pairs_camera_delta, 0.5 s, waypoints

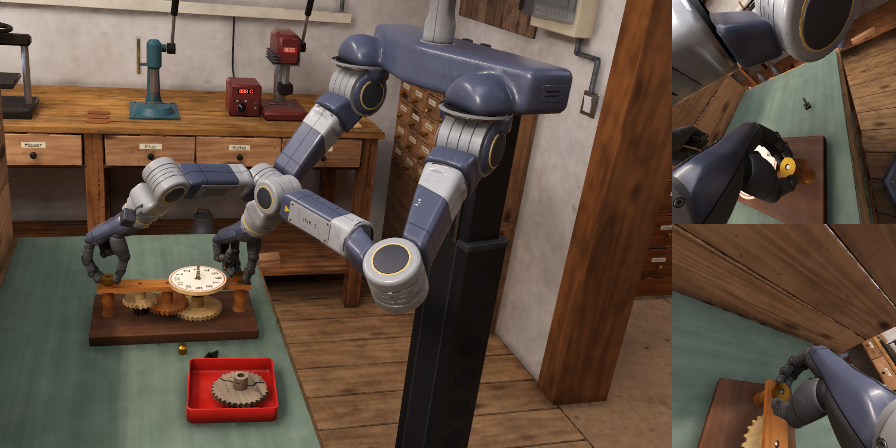R -443 101 1395, -9 92 38, -98 -15 13, 20, tips 15 29 124, 23 63 125, 7 65 125, -10 43 56, -22 42 51. L -195 99 1461, -9 92 38, 73 32 -60, 21, tips 14 -28 125, 24 -64 125, 6 -63 125, -10 -41 64, -21 -39 59. Base. Camera 777, 9 -92 -38

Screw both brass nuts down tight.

R: position x=+0 y=-1 z=+0 rotation rx=+0.0 ry=+0.1 rz=+0.1 grip=-15 thumb thumb_x=+4 thumb_y=+11 thumb_z=-3 index index_x=-1 index_y=-5 index_z=-2 middle middle_x=-1 middle_y=-9 middle_z=-4 ring ring_x=+0 ring_y=+0 ring_z=+0 little little_x=+0 little_y=+0 little_z=+0 | L: position x=+2 y=+0 z=-1 rotation rx=-1.3 ry=+9.6 rz=+4.1 grip=-15 thumb thumb_x=+3 thumb_y=-11 thumb_z=-3 index index_x=-2 index_y=+6 index_z=-1 middle middle_x=+0 middle_y=+4 middle_z=-1 ring ring_x=+0 ring_y=+0 ring_z=-6 little little_x=+1 little_y=-1 little_z=-5 | base forward=+0 left=+0 turn_left=+0.0
